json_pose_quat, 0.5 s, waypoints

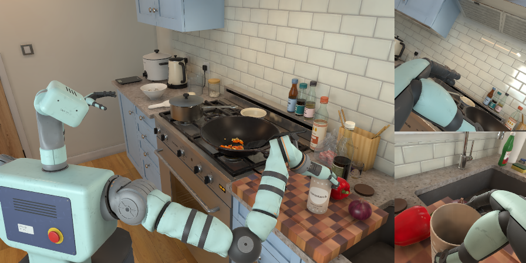R 352 -740 152, 57 -21 -80, -34 -94 0, 57, tips 13 5 105, 18 74 105, 3 75 105. L 443 48 331, 16 -98 -11, -96 -13 -24, 81, tips 13 10 103, 18 -89 104, 3 -89 105. Camera -519 -593 721, 86 26 -44, 27 -96 -3
{"right": {"position": [0.352, -0.740, 0.152], "rotation": [0.055, 0.934, -0.164, 0.313], "gripper": 0.057, "thumb": [0.013, 0.005, 0.105], "index": [0.018, 0.074, 0.105], "middle": [0.003, 0.075, 0.105]}, "left": {"position": [0.443, 0.048, 0.331], "rotation": [0.366, 0.506, -0.548, 0.557], "gripper": 0.081, "thumb": [0.013, 0.010, 0.103], "index": [0.018, -0.089, 0.104], "middle": [0.003, -0.089, 0.105]}}

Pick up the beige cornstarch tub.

{"right": {"position": [0.355, -0.723, 0.176], "rotation": [0.054, 0.934, -0.162, 0.313], "gripper": 0.041, "thumb": [0.014, 0.023, 0.103], "index": [0.017, 0.062, 0.105], "middle": [0.003, 0.067, 0.104]}, "left": {"position": [0.444, 0.043, 0.327], "rotation": [0.368, 0.507, -0.546, 0.556]}}
